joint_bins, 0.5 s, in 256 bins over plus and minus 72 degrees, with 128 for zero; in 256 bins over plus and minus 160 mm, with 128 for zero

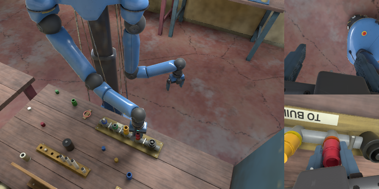R joints -47 42 52 0 -94 -122, 477 218 90, 0 0 -100, 18 98 0, 32. L joints 85 -9 122 0 -113 -70, 105 500 80, 0 0 -100, 26 -97 0, 94. Torso joints 773. Base. Camera 986 176 1135, -61 7 -79, 7 100 3

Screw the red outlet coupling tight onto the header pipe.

128 128 128 128 128 230 0 128 128 128 128 128 128 255 128 128 128 128
